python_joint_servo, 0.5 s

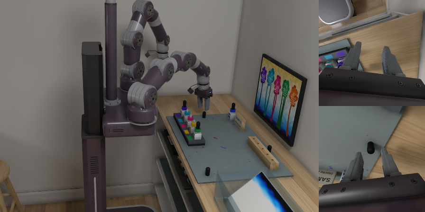R joints -45 59 16 46 -3 50 16, 479 220 79, 13 8 -99, -51 86 0, 41. L joints 45 -3 23 121 0 39 -72, 257 387 204, 0 0 -100, 45 89 0, 46. Torso joints 699. Base. Camera -152 -1610 898, 18 90 -40, 98 -18 4
right.servo_j([-0.787, 1.034, 0.273, 0.806, -0.046, 0.872, 0.274])
right.gripper.move(0.041)
left.servo_j([0.789, -0.048, 0.401, 2.112, 0.000, 0.673, -1.258])
left.gripper.move(0.046)
torso.move(0.699)
base.move(0.000, 0.000, 0.000)

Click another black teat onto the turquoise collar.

right.servo_j([-0.775, 1.068, 0.262, 0.778, -0.040, 0.859, 0.215])
left.servo_j([0.789, -0.047, 0.401, 2.111, -0.001, 0.673, -1.258])
